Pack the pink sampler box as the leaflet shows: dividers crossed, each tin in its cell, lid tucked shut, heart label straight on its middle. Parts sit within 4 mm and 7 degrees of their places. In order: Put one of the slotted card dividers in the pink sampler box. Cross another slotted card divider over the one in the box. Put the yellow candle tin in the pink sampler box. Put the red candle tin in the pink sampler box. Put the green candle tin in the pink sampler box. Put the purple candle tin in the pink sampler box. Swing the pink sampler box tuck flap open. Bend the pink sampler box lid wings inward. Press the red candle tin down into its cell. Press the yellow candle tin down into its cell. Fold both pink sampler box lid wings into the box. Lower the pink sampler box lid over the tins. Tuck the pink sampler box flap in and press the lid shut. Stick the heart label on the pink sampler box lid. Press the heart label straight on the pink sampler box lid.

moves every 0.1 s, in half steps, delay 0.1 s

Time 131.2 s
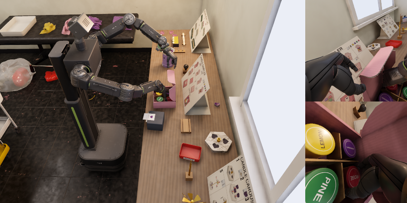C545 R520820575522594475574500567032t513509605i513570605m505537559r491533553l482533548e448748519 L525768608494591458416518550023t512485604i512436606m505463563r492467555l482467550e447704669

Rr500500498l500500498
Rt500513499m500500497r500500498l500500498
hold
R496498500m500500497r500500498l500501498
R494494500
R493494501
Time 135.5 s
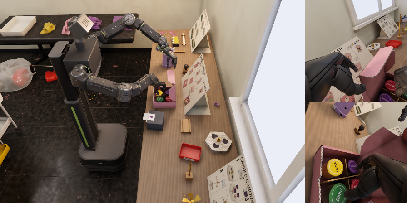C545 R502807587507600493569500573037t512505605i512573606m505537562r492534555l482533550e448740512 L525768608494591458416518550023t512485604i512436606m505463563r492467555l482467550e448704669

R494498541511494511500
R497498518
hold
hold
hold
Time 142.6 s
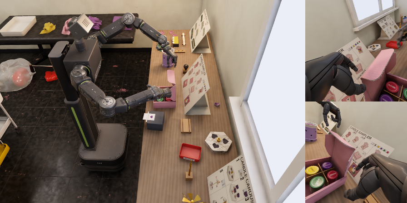C545 R514779542496591542587483546037t513505605i513573606m505536562r492534555l483533550e429738480 L527764609495591458415518550023t512485604i512436606m505463563r492467555l482467550e447702669

R564512548 L540554549
R561518558 L527594535500494504500
R554518557 L508600516
R545516549 L500582504
R527508533 L497550501
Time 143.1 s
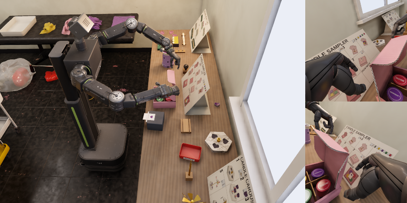C545 R526782552495590543587483546037t513505605i513573606m505536562r492534555l483533550e439740494 L532779615494591458413516547023t512485604i512436606m505463563r492467555l482467550e451715669

L496524500501498498500
R501500507
hold
hold
hold
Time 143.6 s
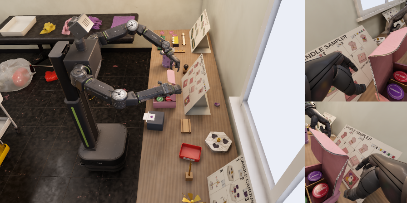C545 R528782554496591542587482545037t513505605i513573606m505536562r492534555l483533550e441741497 L532782615495591459413516546023t512485604i512436606m505463563r492467555l482467550e451717669

R497500501
hold
R497500501
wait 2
R501500509499500502500t500502500i500498500 L497500492
R502500516498500504500t500508500i500493500 L495502485
R501500524t500502500i500498500 L493502480
R497500527t500507500i500494500m500500499r500500499l500500499 L490500476
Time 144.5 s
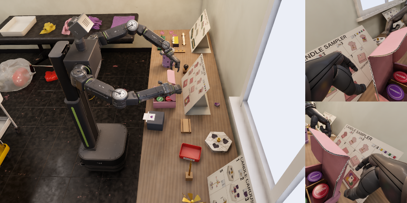C545 R529783556495591542588484546031t513509605i513569606m505536562r492534555l483533550e442741499 L532782614495591459413516546023t512485604i512436606m505463563r492467555l482467550e451717669

R495498528t500502500i500497500m500500501r499500500l499500500 L488498476
R492498525501500498500t500503500i500495500l499500500 L487498475499500497500
R491498522502500496500i500498500m500500501l500500501 L483498478
R489498521t500506499i500493499m500500499r500500499l501500499 L481498479
R487500521500500496500t500501500i500498500m500501500r501500500l501500500 L478500480500500496500
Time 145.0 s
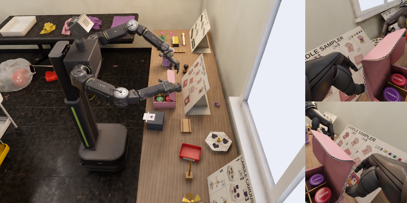C545 R528783561495591542587483545025t512513605i513565606m505536563r491533555l482533550e443741500 L530783609495591458413517546023t512485604i512436606m505463563r492467555l482467550e451715668

R485500520500500496500t500501500i500501500 L476500479500500496500t501500500
R483500519500500494500t501500500i500503500 L477500477500500494500t502500500
R483500519500500494500 L478500476
R483500521500500494500 L481500473500500494500t503500500
R483500519500500494500m500499500 L483500473
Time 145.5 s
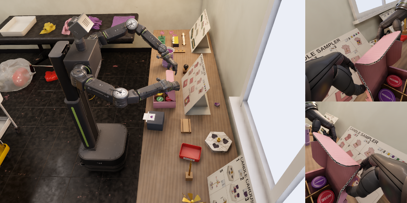C545 R526783565499591542587480546025t512513604i513564605m505537563r492533555l482533550e442740498 L526783605498591458414520546024t511486604i512436606m505463563r492467555l482467550e451713669

R487498516t502502500 L487500479500500496500t504499500
L492500488499500497500
R494498504 Lt505498501
Rt503503500
Rm500501500 Lt505497500
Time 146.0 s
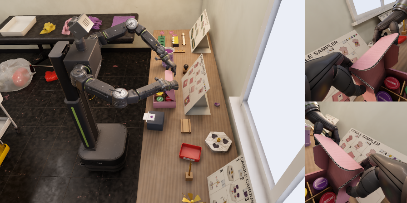C545 R525784567501591542586478545025t511513604i513564605m505536562r492533555l482533550e442740498 L525783603500591458414522546025t511487605i512436606m505463562r492467555l482467550e450713669

Rt504504500 Lt505497500
Rm499501500 Lt505497500
Lt505497500
Rm499500501 Lt505496500
Rm500500501
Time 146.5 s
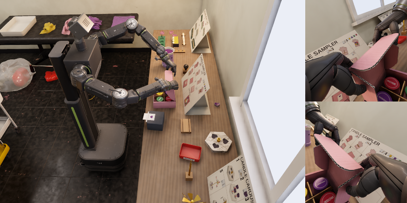C545 R525784567501591542586478546024t513514604i513564605m505537562r492533555l482533550e442740498 L525783603500591458414522546025t512487605i512436606m505463562r492467555l482467550e450713669

R492498503499500497500 L492500499499500497500
R483502504498500490500t503504500 L481504499500500489500
R468508504499500482500e484488472 L467510497499500482500
R448520505500502474500m500501501e479482461 L447522497500500474500t504496499
R431534504501500472500e470492453 L434534498501500472500t504497499
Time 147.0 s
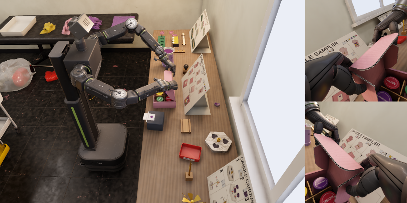C545 R522784567506591541585473545024t513514605i513564605m505536562r492533555l482533550e439738493 L522784603506591458416527546023t513485605i512436606m505463562r492467555l482467550e449715674

R422550506500498474500e461530453 L425550497500500474500
R422562506501498477500t501503500m501500502e452576459 L427560498499502476500
R426572506501498477500 L434570498499502476500
R438574503502500479500 L442574500498500478500t502499500
R452570500501500481500t501501500 L454570502500500480500
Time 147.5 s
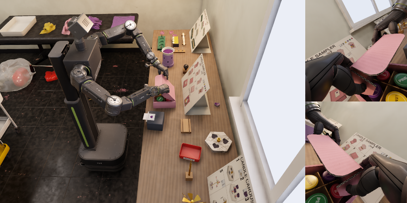C545 R509795567522588541579459546022t513516605i513565605m506537563r492533555l482533550e429751485 L509795602522588458422541547023t514485604i512436606m505463563r492467555l482467550e443730685

R468558500500500485500m500500501 L467556506499500487500t501499501
R481538499t501500500 L481536505499500491500
Rt501500500i500499500
Rt501500500m499500499
Rt502500500 Lt501498500i501501499
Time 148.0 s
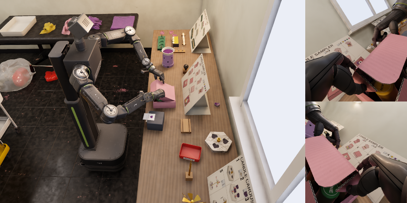C545 R504804567529586541575452546023t512515605i513565605m506537564r492533555l482533550e424761485 L504804603529586458426548547024t514486605i512435606m505463563r492467555l482467550e440740688

Rt502500500i500498500
hold
Rt502498500i500500501 Lt501500500i500499500
R498496488t502492500i500506501 L501492509t501506499i500493500
R504490476501500503500t503484500i500513500 L504484521500498500500t501510499i500491500
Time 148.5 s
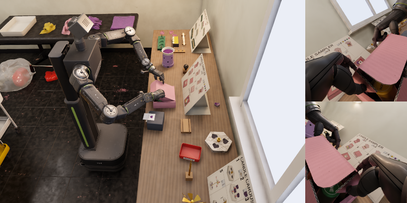C545 R504804567529586541575452546025t512514605i513566606m505537563r492533555l482533550e424761484 L504804603529586458426548547025t513486605i513435605m505463563r492467555l482467550e440740688

R515470474501500513500t502483499i500514499 L518462525t501510499e496472509
R527450481501498524500t502486498i500509499 L531440519i500497500e507450499
R532440490499500528500t499497499 L535436510499500502500t499501500
R530444495499500528500t498503500i500499500e565348531 L530448506501500503500
R526450494499502523500i500498500 L522462505
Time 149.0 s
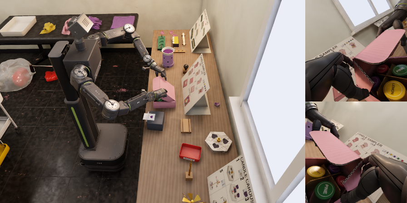C545 R508797564519589542580461546050t514496604i512581605m505537563r492533555l482533550e432741485 L509796607528586458425547546039t513496604i513427605m505463563r492467555l482467550e441732689

R527452492498504521500t499503501 L518466503504500502500
R523448492496506520500 L518484503505500504500
R512434496496510526500 L527526503510502506500
R499424508493514532500e511434522 L540566502513504510500
R485428526488522534500e514406538 L564586498515504511500
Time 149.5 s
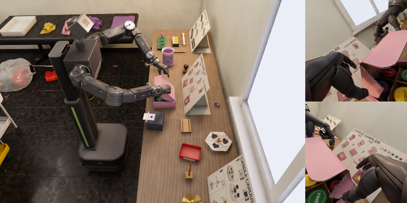C545 R512787562505591540587476544045t513500605i513578605m505537563r492533555l482533550e437724489 L514794607525589461424543549038t513495604i513427605m505463563r492467555l482467550e444729685

R470446546484528532500e519404553 L577582497516504509500
R462466565481534531500e524418568 L574566498514502508500
R459482574480536528500e526434578 L557546498
R458494580480536526500e530448590 L533524499506500502500
R461502579480534526500
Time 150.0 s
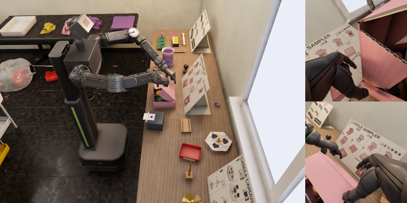C545 R507778573492595531597500526045t513500605i512578605m505537563r492533555l482533550e441708502 L528808607519593468423534554038t513495604i513427605m505463563r492467555l482467550e450738672

R464514572480534526500
R472524558481532525500
R483534536485526520500
R491534516489518515500
R497526503494510508500 L499498497
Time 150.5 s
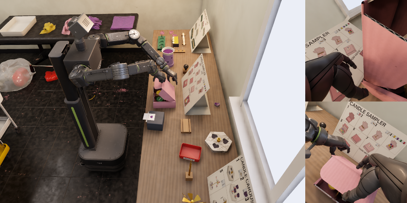C545 R501782585481596522598519503045t513500605i512578605m505537563r492533555l482533550e446706517 L529809607519593469423533554038t513495604i513427605m505463563r492467555l482467550e451738671

hold
R496504498
Ri500499501
hold
Ri500498501
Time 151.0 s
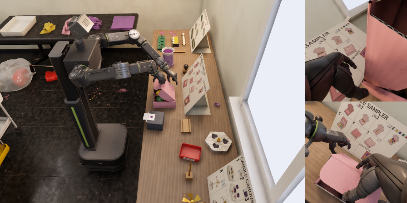C545 R501785585479596521598521500045t513500605i513580605m505537563r492533555l482533550e447706519 L529809607519593469423533554038t513495604i513427605m505463563r492467555l482467550e451738671

R503500497500500504500 L496512498
R512500498500500511500i500497500 L494530500
R520500500499500519500 L491544501502500501500
R526502500500500526500i500499499e518554518 L491552501
R524508499501500524500i500501500e518558518 L489550500
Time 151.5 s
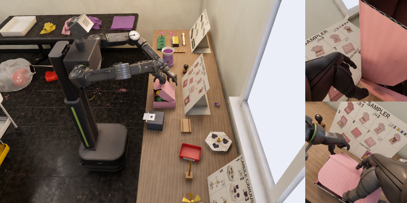C545 R503785585473594521596528499044t513500605i513576606m505537563r492533555l482533550e448710520 L528814607518593470423533554038t513495604i513427605m505463563r492467555l482467550e450743671

R516518498501500518500i500502500 L489546500
R507518499 L490532498
R501512498 L494518500
hold
R499500497500500500500
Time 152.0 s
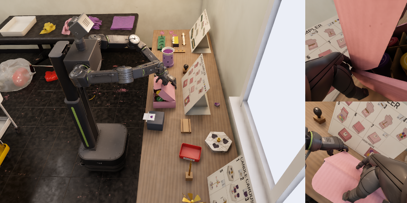C545 R506788585464591521593537500045t513500605i513578606m505537563r492533555l482533550e450717522 L527821608518594470423533554038t513495604i513427605m505463563r492467555l482467550e449749670

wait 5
L497498497
R499498497 L498498495
hold
Rt499501500 Lm500501500
Rt499501499
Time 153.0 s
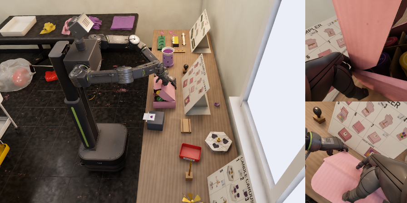C545 R506787585463591521593538500045t513500604i513578606m505537563r492533555l482533550e450717522 L527821607518594470423533554037t513495604i513427605m505464562r492467555l482467550e449749670

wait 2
R488508497499500482500t500501500i500498499
R479518498499500467500t500501501i500492500 Lm499499500
R471528497499500454500t500506501i500499500
R467534497502500449500t500512501i500496501m500500498r500500499l500500499e492490473
R466536499502498449500r500500498l500500498e496514472
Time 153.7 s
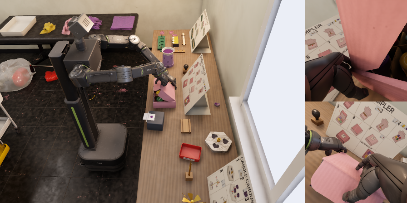C545 R504791584480596520598521499041t513502604i513574606m505537563r492533555l482533550e448712519 L527821607518594470423533554038t513495604i513427605m505463562r492467555l482467550e449749670

R470538500503498447500t500509500i501495500m500500497
R474538500503498447500r500500498 L499500497
R478538500503500447500t499505500i500495500m500500498l500501499
R482536501503500447500t499506500i500494500r499501499l500501499 Lm501500501
R485536500502500449500t499507499i500494499e505572498
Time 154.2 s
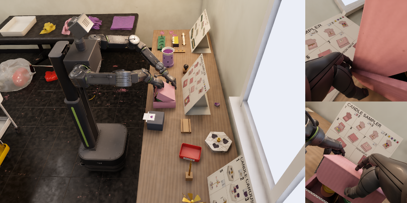C545 R500798584515597520599484500031t514510605i513570606m505537559r492534553l482533548e449722513 L527821607518594470423533554038t513495604i513427605m504463562r492467555l482467550e449750670

R488526502501500461500t499508499i500494499r500501499
Rt499510499i500494499
Rt500510499i500495500m500500499l500500499 Lm500500501
Rt501510499i500495500r500500499
R501502498t501509499i500495500m501500498r500500498l500500498
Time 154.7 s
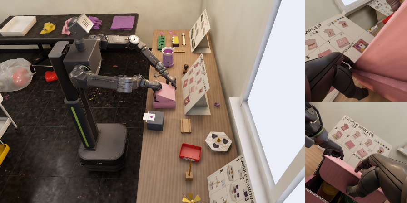C545 R499802584534592521594465500024t512515604i513564605m505537558r492535552l482534547e449728514 L527821607519594470423533554037t513495604i513427605m505464562r492467555l482467550e449750670

Rt501507500i500497500
Rt501505500i500498500
Rt501503500i500499500l501500500
Rt501502500i501500500m500500501r500500501
R494508498500502496500t500501500i500499500l500500501
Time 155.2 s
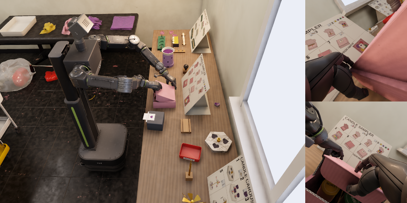C545 R499802584535592521594465500023t513515605i513565605m506537557r492535550l482534545e449728514 L527821607519594470423533554037t513495604i513427605m505464562r492467555l482467550e449750670

R487514499500502489500t500501500i499500500m499500500r500500501l499500500
R483522499502502486500t500499500i500501500m500500499r500500499
R478524500501500483500t500499500i500502500m500500499r500500499e498544499 Lm499500501
R481526499501500483500t500499500i500502500e495554496
R483528499501500483500t500497500i500503500e493562497
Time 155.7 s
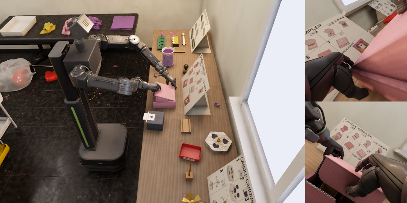C545 R496805585543588521590457500029t512511605i512568605m506537556r492535550l481534545e449734514 L527821607519594470423533554037t513495604i513427605m505464562r492467555l482467550e449749670

R487530499501502483500t501496500i500504500m500500502r500499502l501500501e492562499
R488530497501502483500t501496499m500500503r500499504e491558501
R492522499499502487500i500501500e493544501
R494514498499500491500i500499500m500500504r500500503l500500501
Rt500501500m499500505l500500501
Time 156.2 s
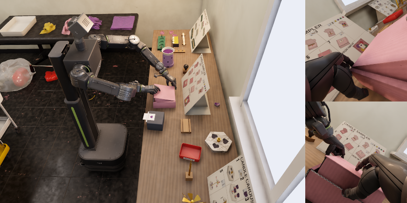C545 R494810585551584520585448499035t513507604i512571605m506537559r492534554l482534546e447744513 L527821607519594470423533554037t513495604i513427605m505464563r492467555l482467550e449750669

Rm499500505r500500502l500500501 Lm501500501
Rm499500505l500500501
Rm500500504l500500501
R498500499501500503500t500496500i500505500l500499503
R496500500501500509500t500495500
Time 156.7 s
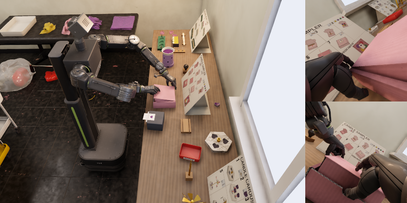C545 R494810584552583520585447499034t513507604i512571605m505537565r492534555l482533548e447745513 L527821607519594470423533554037t513495604i513427605m506464563r492467555l482467550e449750669

R491500501501500518500 Lm500499500
R489500500501500524500
R487502499500500530500
R490504498500500537500m501499498e503468493
R492508499501500539500e504468500
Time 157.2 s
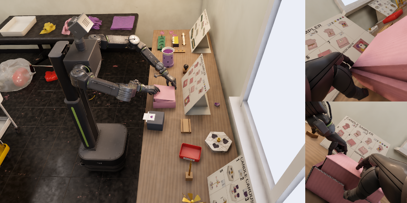C545 R492811585537591520593462499042t513503604i512577605m505537566r492534556l482533550e447741511 L527821607519594470423533554038t513495604i513427605m506463562r492467555l482467550e449750669

R496510500500500537500m500499497
R496512500500500530500 Lm499500501
R496512498500500522500i500497500
R498514499500500515500
R499516497499500513500i501496500
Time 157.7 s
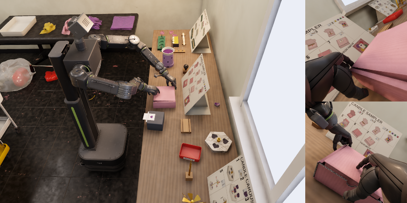C545 R491814585518596521598481499042t513503604i513578605m505536563r492534556l482533550e448737511 L527821607519594470423533554038t513495604i513427605m505463562r492467555l482467550e449750669

R498514499500500511500i500496500 Lm500500501
R498510499i501495500
Ri500495501
L498500499m500501501
hold
Lm501501501
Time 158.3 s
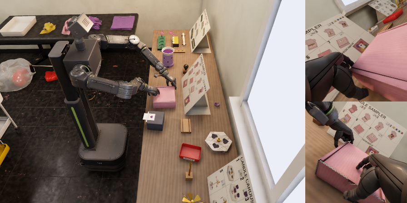C545 R491815585514597520599485499041t513503604i513577605m505536563r492534556l482533550e448738512 L527821607519594470423533554037t513495604i513427605m505464563r492467555l482467550e449750669

R498502499t500502500
R498490499t500507500i500491500 L500484500m501500500
R498472499t500512500i500487500 L503462499
R498456499t500512500e502466496 L507436499
R498448499t500510500i500489500e502460496 L507418499m499499499
R496458498t500507500i500495500 L504416502
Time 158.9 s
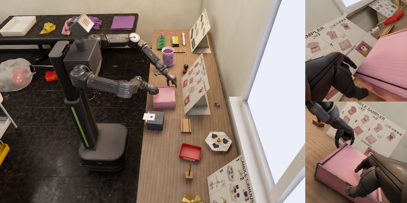C545 R491810585514597521599486499022t513516604i513563605m505536563r492534556l482533550e448733511 L528814607519594470423533554037t513495604i513427605m506464563r492467555l482467550e451742670

Rt500501500i500495500 L499426502
Rt500502500i500498500 L497448501500502500500
Ri500495499m500501499
Rt499500500i500499500
R498498499t500503499i500496499
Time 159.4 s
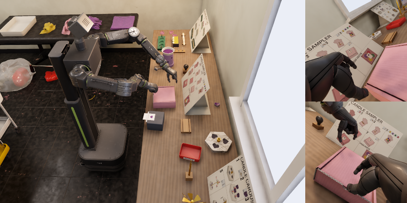C545 R491807584514597521599486499016t513519604i513557605m505537562r492534556l482533550e448731511 L529804607518593470423533555038t513495604i513427605m505463562r492467555l482467550e451733672

Rt500501500i500501500
Rm500500501
B500502497
B498510487
B495524470
B494537453
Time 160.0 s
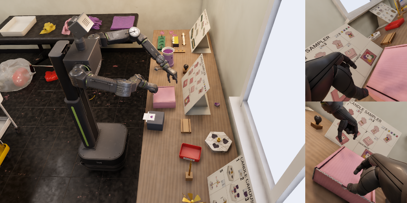C545 R490807583514597520599486495015t513520604i513558605m505537563r492534556l482533550e444731512 L529804604517594469425533558038t513495604i513427605m505463562r492467555l482467550e454733673

B493547441
B492553434
B492554432
B493550437
B493542447
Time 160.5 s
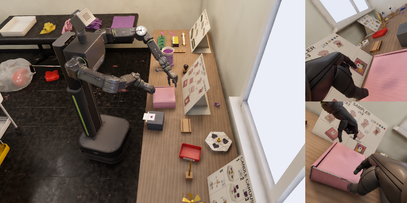C545 R485807581519597516595486473015t513520604i513558605m505537563r492534556l482533550e424731521 L527804593510593466441533573038t513495604i513427605m505463562r492467555l482467550e469733675

B495530461
B497516479
hold
hold
hold
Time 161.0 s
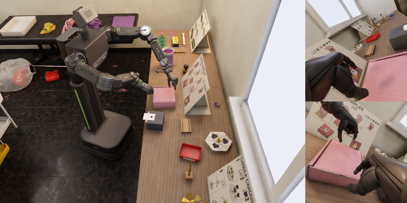C545 R483807580520597515593486466015t513520604i513558605m505537563r492534556l482533550e417731524 L526804588507594465446533578038t513495604i513427605m505463562r492467555l482467550e475733675

hold
hold
hold
hold
hold
